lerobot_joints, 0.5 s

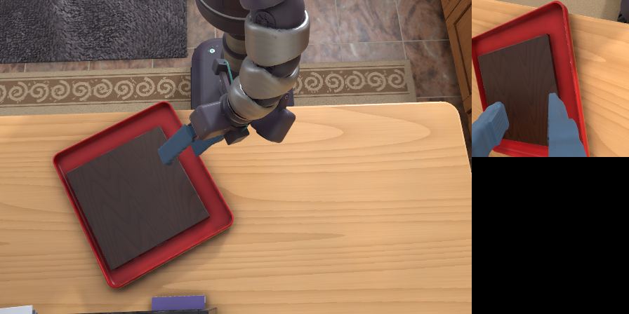R joints -18 14 19 25 102 -19 -154, 545 -131 111, 6 -48 -87, -40 79 -47, 60. Torso joints 307. Camera 854 -54 986, -31 1 -95, 4 100 0
{"j1.pos": -18.0, "j2.pos": 13.9, "j3.pos": 18.7, "j4.pos": 25.1, "j5.pos": 102.4, "j6.pos": -18.8, "j7.pos": -154.4, "grip.pos": 52, "t1.pos": 306.6}

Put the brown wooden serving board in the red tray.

{"j1.pos": -19.9, "j2.pos": 12.8, "j3.pos": 19.6, "j4.pos": 24.6, "j5.pos": 104.1, "j6.pos": -20.4, "j7.pos": -157.7, "grip.pos": 52, "t1.pos": 306.6}
